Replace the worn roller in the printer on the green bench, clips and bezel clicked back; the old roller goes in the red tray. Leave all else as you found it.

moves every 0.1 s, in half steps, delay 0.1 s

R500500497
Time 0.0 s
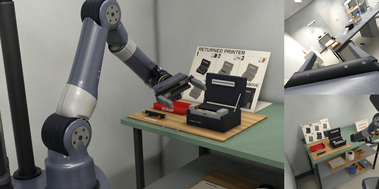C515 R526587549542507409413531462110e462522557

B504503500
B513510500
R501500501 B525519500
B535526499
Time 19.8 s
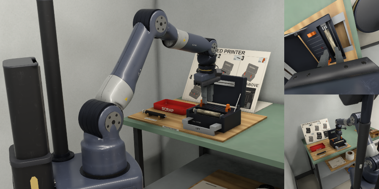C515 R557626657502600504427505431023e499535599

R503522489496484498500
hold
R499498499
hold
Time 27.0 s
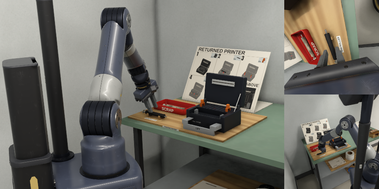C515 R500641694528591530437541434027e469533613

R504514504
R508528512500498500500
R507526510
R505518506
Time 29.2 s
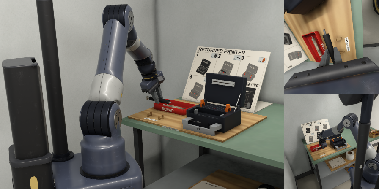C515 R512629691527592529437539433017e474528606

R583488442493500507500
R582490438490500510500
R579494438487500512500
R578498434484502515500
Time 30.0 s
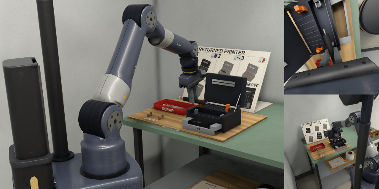C515 R548627664508599510432513428017e495533600

R550520457490500510500
R523532478496500504500
R505522493
R500506497
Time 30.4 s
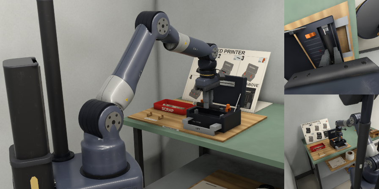C515 R558632656502600502432503427017e501537601

hold
hold
R497502500
R497506500
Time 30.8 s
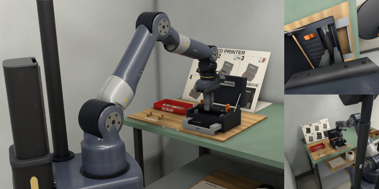C515 R558633656502600503432504427017e501537601

R497512497
R497516497
R499518499
R499516499
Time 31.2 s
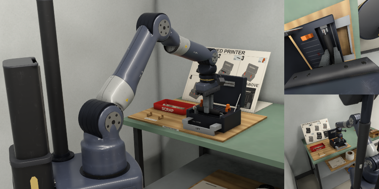C515 R557636657502600503432504427017e502539602

R497510497
R500502497500500500510
R500498497500500500506
hold
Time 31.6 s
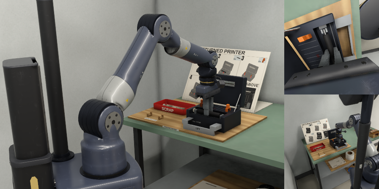C515 R557638656502600502432503427023e502539602

hold
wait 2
R499478499
R497460497501504501500
R500458494506518500500
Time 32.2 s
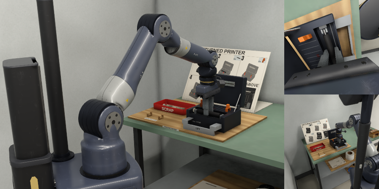C515 R557635657502600502431503427023e501538601

R506464492511536500500
R510468490515548502500
R512474492518556502500
R513476491518558502500
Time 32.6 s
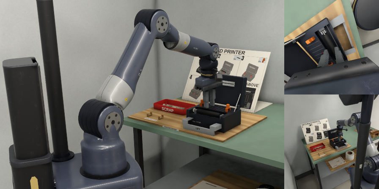C515 R559627655503599511413508451023e499533596

R517478489518560502500
R520486492518558502500
R524490494518558502500
R527494494518558502500
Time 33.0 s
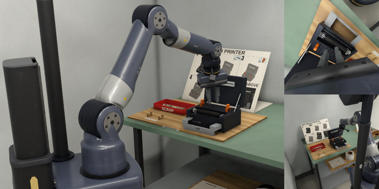C515 R563624654510597522401511496023e498530591

R530496494520560501500
R531500493520560501500
R533502494518558502500
R534504493518560502500
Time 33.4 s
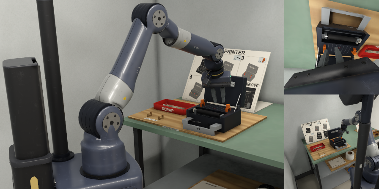C515 R570624653521593530409507542023e499529589

R531502493518554502500
R517500495511534500500
hold
R499498499
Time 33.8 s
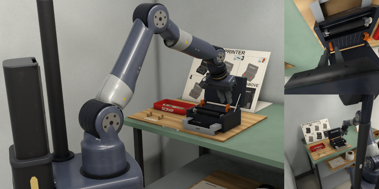C515 R576624652529590531427500569023e499529589

hold
hold
R504506502
R507514505500498500500
R507520505
